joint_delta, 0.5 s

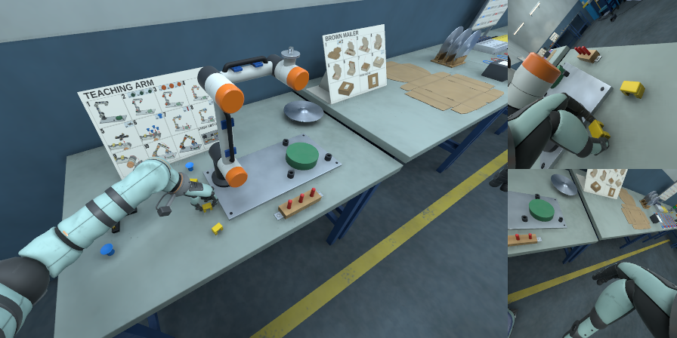R joints 43 134 -15 129 -88 90 -139, 337 -348 327, -28 19 -94, 78 -53 -34, 81, tips 13 -10 103, 18 89 104, 3 90 105. L joints 46 43 -35 90 93 -75 -11, 533 146 7, 1 0 -100, -38 92 0, 14, tips 13 -21 105, 13 -59 105, 5 -36 62. Torso joints 201. Base. Head 0 36. Camera 173 -1 552, 69 0 -72, 0 -100 0

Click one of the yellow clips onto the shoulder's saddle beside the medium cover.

R500500499501500499501500t500500500i500500500 L506515503543479487537486t504463482i507537481m500500495 B500500500
